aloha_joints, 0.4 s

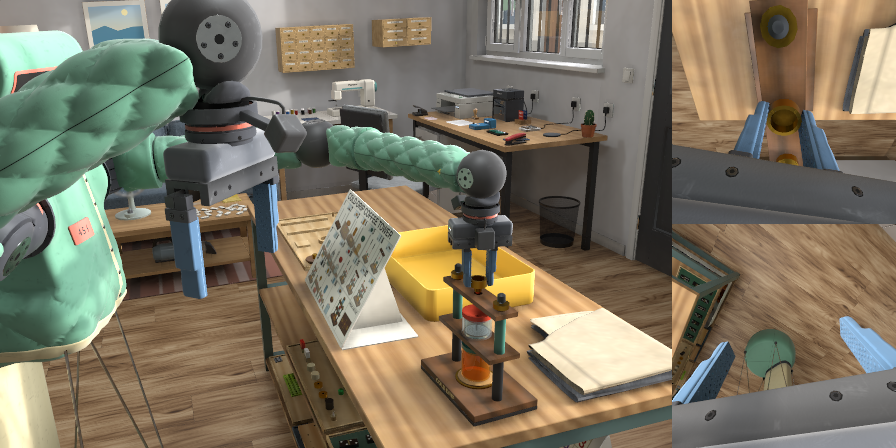R joints 147 81 -118 101 -76 116 -133, 587 -654 520, 0 0 -100, -43 -90 0, 110. L joints 94 8 -91 63 -87 90 -31, 940 -106 245, 0 0 -100, 100 7 0, 32. Torso joints 648. Base. Camera 707 -1216 742, -3 95 -32, 100 2 -5
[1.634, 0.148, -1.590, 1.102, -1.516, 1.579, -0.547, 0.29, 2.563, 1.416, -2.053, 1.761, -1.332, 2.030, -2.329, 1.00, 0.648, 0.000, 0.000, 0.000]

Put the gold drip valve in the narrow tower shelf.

[1.622, 0.148, -1.595, 1.102, -1.523, 1.567, -0.547, 0.00, 2.563, 1.416, -2.053, 1.761, -1.332, 2.030, -2.329, 1.00, 0.648, 0.000, 0.000, 0.000]
